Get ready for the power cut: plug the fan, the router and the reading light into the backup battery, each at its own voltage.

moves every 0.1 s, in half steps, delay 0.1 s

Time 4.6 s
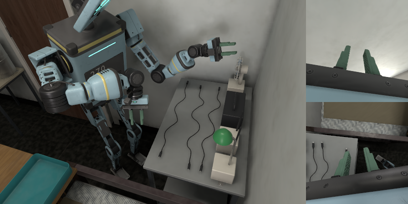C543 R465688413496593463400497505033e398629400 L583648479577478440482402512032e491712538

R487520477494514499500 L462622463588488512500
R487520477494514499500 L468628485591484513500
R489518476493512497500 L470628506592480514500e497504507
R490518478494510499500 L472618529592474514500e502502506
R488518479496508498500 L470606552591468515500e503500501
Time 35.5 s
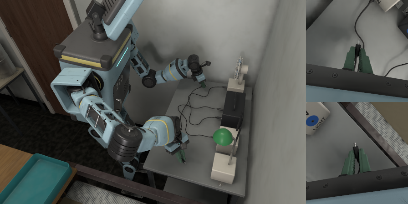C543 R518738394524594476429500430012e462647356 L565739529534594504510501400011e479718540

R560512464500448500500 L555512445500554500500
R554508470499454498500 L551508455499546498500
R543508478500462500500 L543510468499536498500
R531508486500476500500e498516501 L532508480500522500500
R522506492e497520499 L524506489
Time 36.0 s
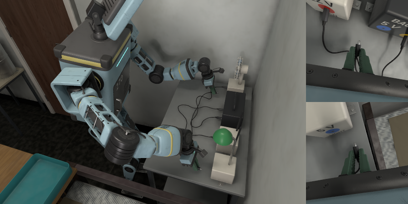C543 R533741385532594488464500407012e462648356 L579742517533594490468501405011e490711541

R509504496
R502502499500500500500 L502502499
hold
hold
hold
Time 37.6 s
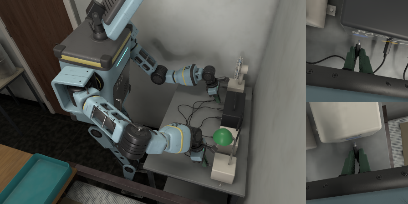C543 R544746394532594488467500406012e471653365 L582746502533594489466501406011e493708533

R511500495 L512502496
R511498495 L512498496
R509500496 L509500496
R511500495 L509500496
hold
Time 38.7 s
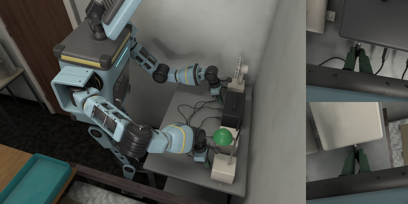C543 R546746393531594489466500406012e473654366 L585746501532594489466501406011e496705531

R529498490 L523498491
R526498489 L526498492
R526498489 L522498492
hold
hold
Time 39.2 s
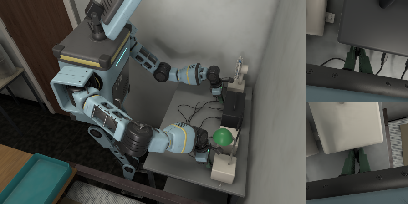C543 R547746392529595489467500406012e474654367 L586746501530595489466501406011e498703531

R517500493 L514500495
R509500496 L506500498
R502500499 L500500500
R497502499 L497500502
R496500501 L497500502
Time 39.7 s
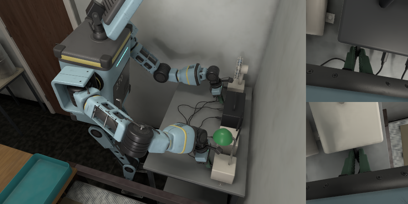C543 R547746392531594489466500406012e473654366 L586746501532594489466501406011e496705531

hold
hold
R500500500500502500520 L498500501500500500521
L500500500
L502500499
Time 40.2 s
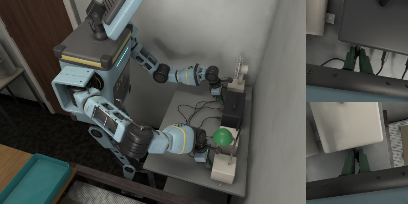C543 R547746393532594488466500406019e472654366 L586746501533594489466501406026e496706532

R502500499
hold
hold
hold
hold
R494486502500498500528 L494486502500500500528
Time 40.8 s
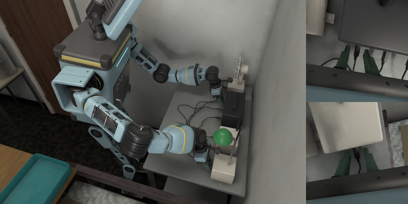C543 R547746392532594488466500406032e472654366 L586746501533594489466501406032e496705532

R485470506 L485470506
R471452510499500498500 L469454512499500498500
R455444516499500496500e472460470 L455444516498500497500
R442438521496500488500 L442438521495500489500
R432442525493500483500 L432442525493500483500
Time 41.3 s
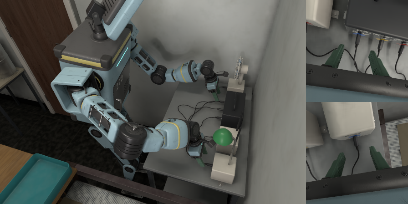C543 R538733396537592487467500406060e466646359 L576733504537592487466500406060e488712535

R435454525494500485500 L434454524494500485500
R446466520495500486500 L446466520495500489500
R463480513496500491500 L463480513497500492500
R478490508 L477490509498500494500
R491496504499500498500 L488496504
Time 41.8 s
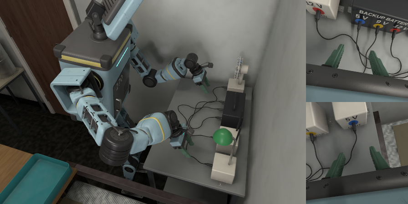C543 R524725401547587483467500406060e458644353 L563725509547587483466500406060e476720540

hold
R500500500 L502500499
hold
hold
hold
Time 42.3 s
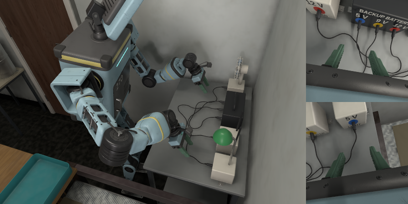C543 R524725401547587483467500406060e458644353 L563725509547587483466500406060e476720540

hold
hold
hold
hold
hold
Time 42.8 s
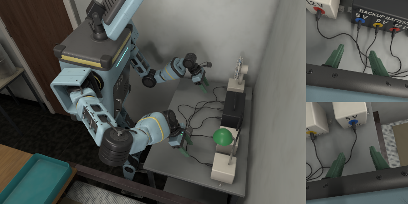C543 R524725401547587483467500406060e458644353 L563725509547587483466500406060e476720540

hold
hold
hold
hold
hold
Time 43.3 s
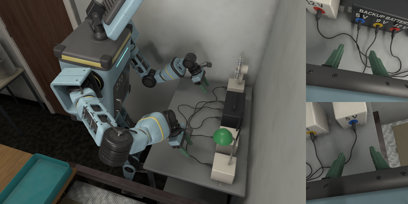C543 R524725401547587483467500406060e458644353 L563725509547587483466500406060e476720540

done
